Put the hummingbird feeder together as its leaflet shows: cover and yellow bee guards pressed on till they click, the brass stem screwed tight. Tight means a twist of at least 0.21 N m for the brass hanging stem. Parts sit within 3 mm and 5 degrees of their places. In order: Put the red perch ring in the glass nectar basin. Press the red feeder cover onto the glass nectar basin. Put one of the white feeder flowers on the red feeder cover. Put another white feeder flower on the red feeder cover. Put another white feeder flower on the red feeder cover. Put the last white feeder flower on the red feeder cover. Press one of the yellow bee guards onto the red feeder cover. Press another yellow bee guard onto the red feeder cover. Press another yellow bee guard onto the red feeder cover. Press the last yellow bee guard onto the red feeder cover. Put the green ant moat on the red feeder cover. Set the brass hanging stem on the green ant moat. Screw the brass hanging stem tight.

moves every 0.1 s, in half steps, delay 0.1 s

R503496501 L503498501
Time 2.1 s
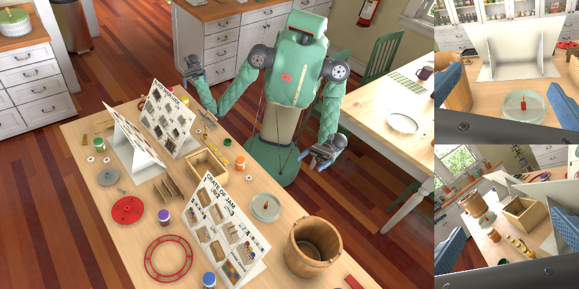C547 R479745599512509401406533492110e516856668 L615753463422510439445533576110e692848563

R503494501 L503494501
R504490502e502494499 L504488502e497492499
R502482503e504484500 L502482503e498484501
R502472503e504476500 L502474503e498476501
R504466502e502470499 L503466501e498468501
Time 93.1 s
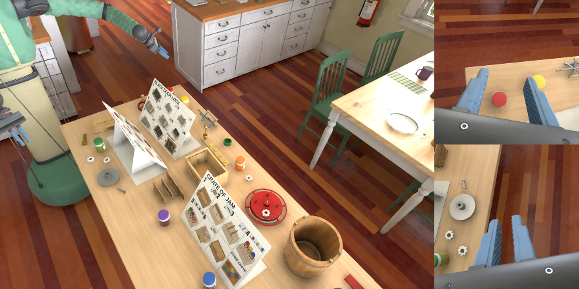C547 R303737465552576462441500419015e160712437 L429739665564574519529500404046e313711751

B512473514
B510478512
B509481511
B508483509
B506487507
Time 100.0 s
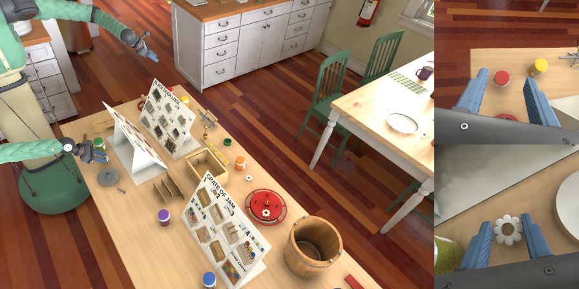C547 R357810508570568521528500404037e213729438 L412743655563574522534500406046e299712741

R454462411500534496500e411540498 L428538425
R455462408500536496500 L428540425498504501500
R458460408501536497500 L431538426
R459458410500536500500 L434536424501504502500
R458458408498534501500 L433538422501506502500e546522468
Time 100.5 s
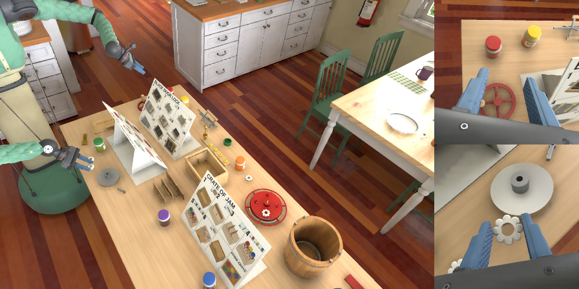C547 R346800484575566499497501400037e190735436 L394753635563574521532499405046e306715737

R457456407498534501500 L431538418498508501500e541532460
R455452408501532502500 L430536417498508501503e541538457
R457450411501530502500 L434532419500508500500e540544451
R457450411499528503500 L434534416500510500500e531558442
R458448413499526503500 L435534414498510501500e523568435
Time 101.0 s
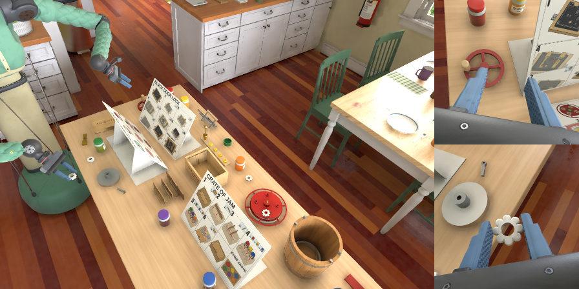C547 R334788460570568477468501405037e177731431 L376764613565574517525500403049e315726726

R460448412499524503500 L436534412499512503500e515574431
R460448416502522503500 L439532413499512503500e506576427
R460446416501520502500 L440532410498512501503e500580422
R465450427501514502500 L443530411500514500500e497576421
R472454437500510500500 L443532408500516500500e496574419
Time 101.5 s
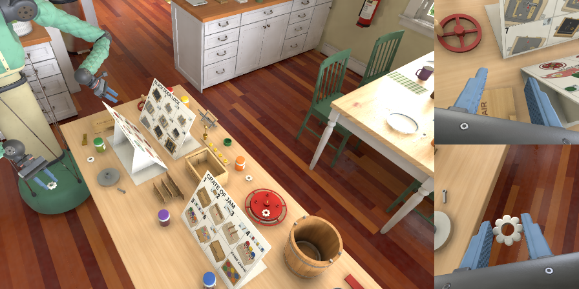C547 R324775436562569464450500414037e167722426 L360774589565575510515500401052e316745707

R479464456500506500500 L448530408498516501500e493568419
R485476469 L447530403498518501500e494564416
R493486485 L450528404500520500500e495556418
L454528403500522500503
L458528401498522501500
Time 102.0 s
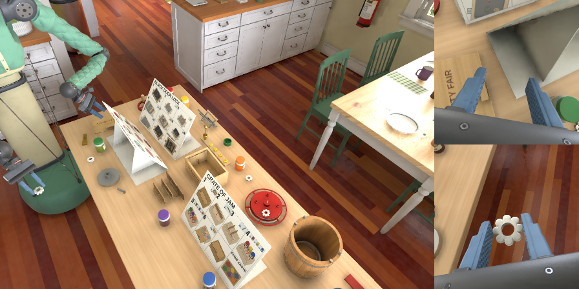C547 R320768427561570462446500416037e164718423 L346782563566575499498501400055e314761686

L460528397498524501500
L465528394498528501500
L473526396500528500503
L482526398500530500500e510522427
L490526407498530501500e515514438
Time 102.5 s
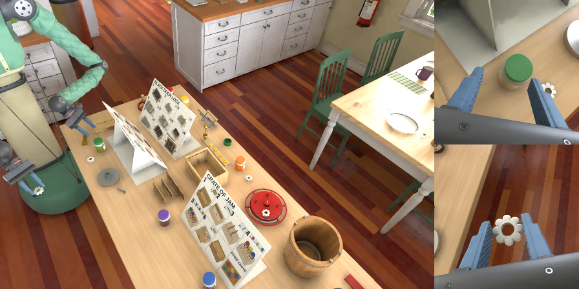C547 R320769427561570462446500416037e164718423 L337790534564575484474501403058e315769666

L499528417498530501500e521506448
L506532427498528501500
L510534446498522501500
L513538461498518501500
L510536479498512501500
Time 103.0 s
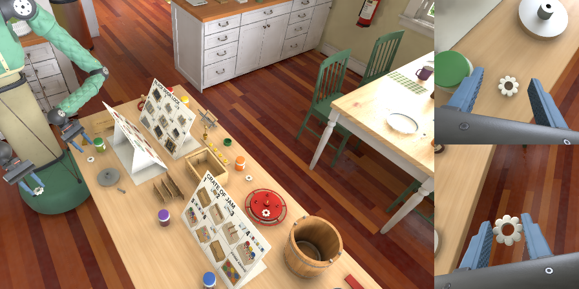C547 R320769427561570462446500416037e164718423 L337799514558575469452501412058e320770656

L508534490
L503528498500504500500
L501518502
L501510502
hold
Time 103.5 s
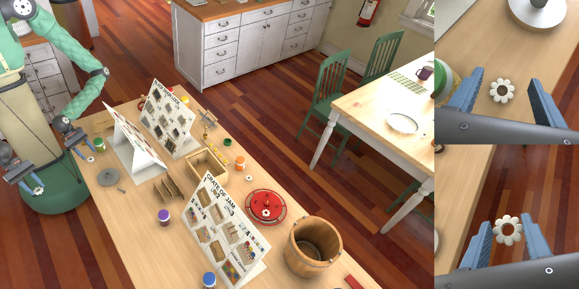C547 R320768427561570462446500416037e163718423 L338807512557575466448501415058e320769656

hold
L499496503
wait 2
L502498503
R500496504
hold
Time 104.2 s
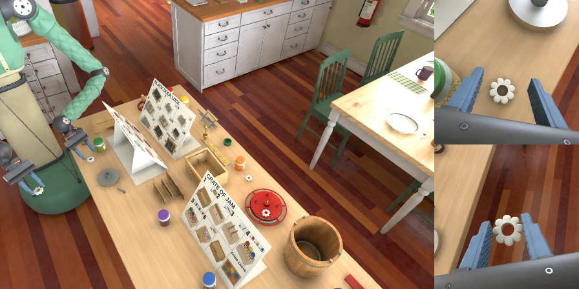C547 R320768427561570462446500416037e164718423 L339807512557575466448501415058e321769656

L499498503
hold
hold
L495508503498500501500
L491518504
L491526504
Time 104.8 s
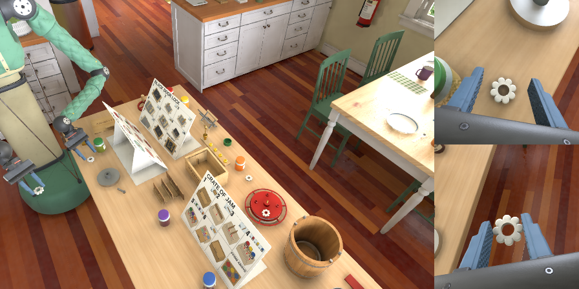C547 R320768427561570462446500416037e164718423 L338810512556575465448500415058e320770657

L495528503
L497526502
L498518501
L499510503
hold
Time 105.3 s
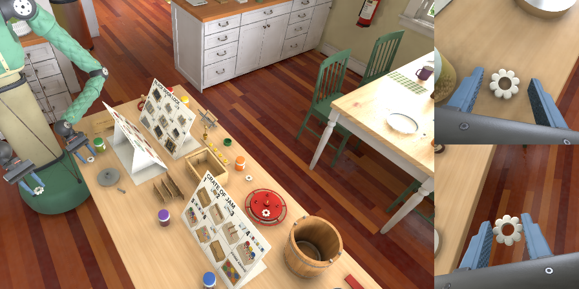C547 R320768427561570462446500416037e164718423 L337816512556575465448500415058e318770657

hold
L499496503499500498460
L501496502499500498460
L501498502500500500460
L501498502500500500460
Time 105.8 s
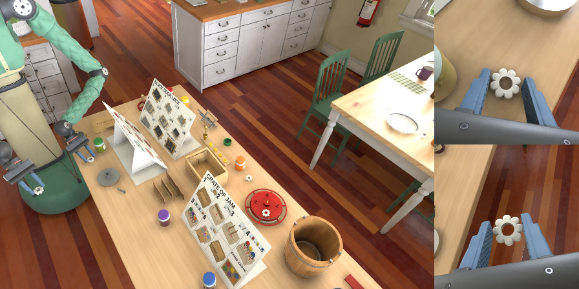C547 R320768427561570462446500416037e164718423 L337816512557575465448500415035e318770657

L498498501
hold
hold
hold
R503486512500504500500 L499480503
R508472523497510499500 L499458503
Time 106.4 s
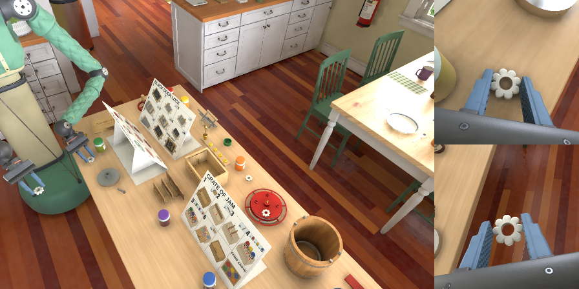C547 R320768427561570462446500416037e164719423 L337816512557575465448500415035e318770657

R515456538497518499500 L504432502e513494491
R517444549499522498500 L507414503e517492489
R519434555499524498500 L512400504e527488487
R522426560498526501500 L516390506e535484484
R522424560499524503500 L524390508e541482486
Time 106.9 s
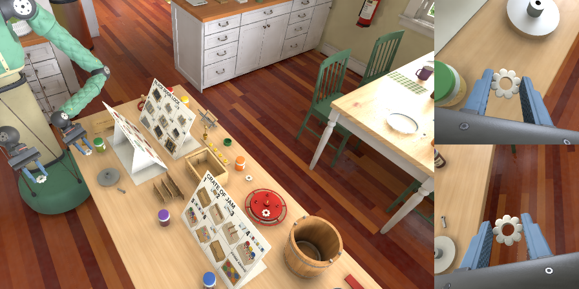C547 R324755439554568451432500427037e178722426 L339794513557575465448500415035e324767656

R519424559501522502500 L533392510e543478486
R516430554501516502500 L539394513e546474487
R514438548500512500500 L543396515500502500500e547470491
R509456532 L552404519
R504470521500502500500 L557410523
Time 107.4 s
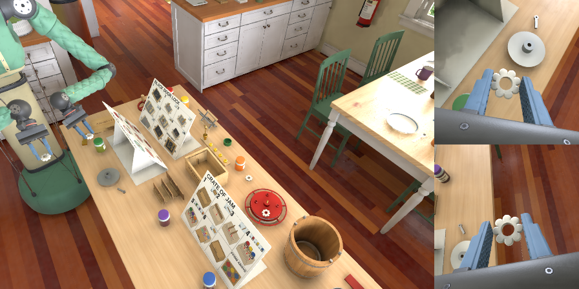C547 R330737452544569443421500438037e195722428 L350767516556575465447500415035e336759655

R500484512 L564412525
L571418528e545458511
L576426532e541458519
L579432535e542454525
R497496499 L582438538e540450529
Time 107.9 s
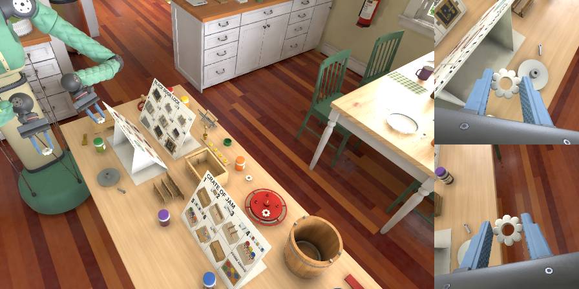C547 R331735454544569443421500439037e197722428 L369745523556575464447500415035e349747662

L585444540500500500500e534450535
L588450544e529450538
R496498500 L587454546e525452539
L591458549e524450541
L590464547500502500500e519452540
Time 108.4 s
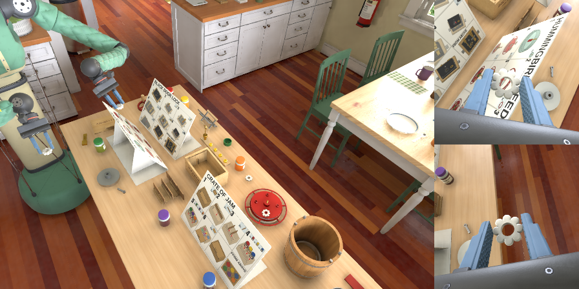C547 R331735454544569443421500439037e197722428 L394732535556575464447499415035e357732674

L592468550e516454540
L592472550e512456537
L590478551e509460532
L591480553e508462531
L585484550499502498500e507466526
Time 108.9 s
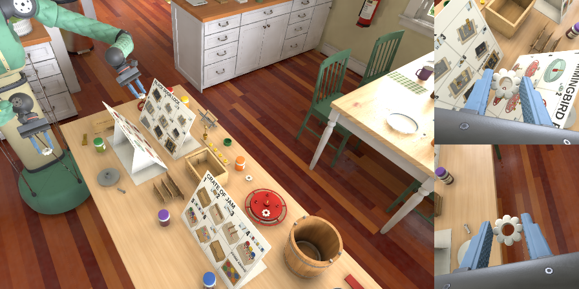C547 R331735454544569443421500439037e197721428 L420725548555575464446499416035e359718687

L571488544e505476518
L554490536e503486508
L533494522
L514496510
L502496503
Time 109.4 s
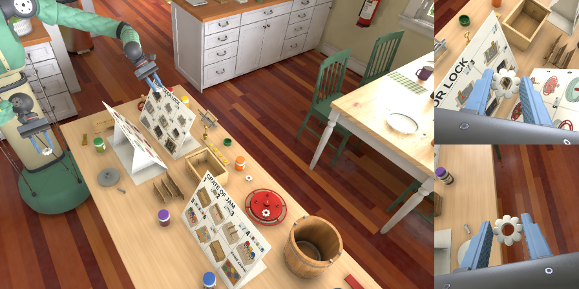C547 R330735454544569443421500439037e196721428 L436724557555575463445499417035e360713692

hold
L497496502500502500500
hold
hold
hold
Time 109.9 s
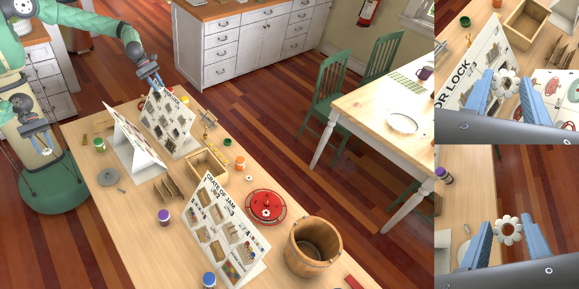C547 R331735454544569443421500439037e197721428 L436724558555575462444499417035e360712693

hold
R496498498 L494496499
R493498497 L493494497
hold
hold
hold
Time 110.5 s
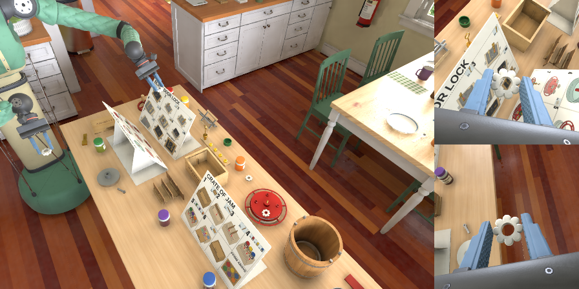C547 R330735454544569443421500439037e196721428 L436724557555575462444499417035e360713692

B500501499
B498505496
B496511491
B493517486
L498498504 B491523481
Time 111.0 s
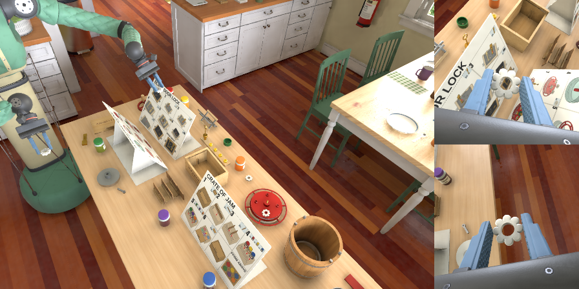C547 R328735454543569442419500441037e194721432 L436724555554575461442499418035e364712693

B489530476
B487535472
B486540469
B484544465
B483548461
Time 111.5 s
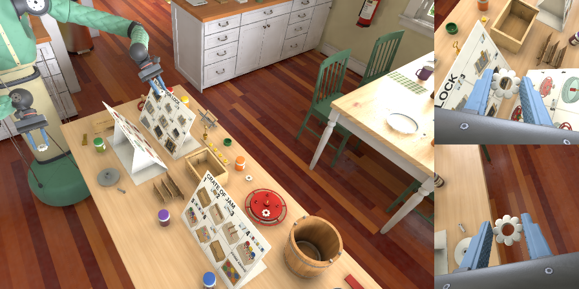C547 R322735460536569438413500450037e186721453 L440724548549575455434499425035e383713693

B483550460
B482552459
B481552459
L497496502 B481551459
B482551459
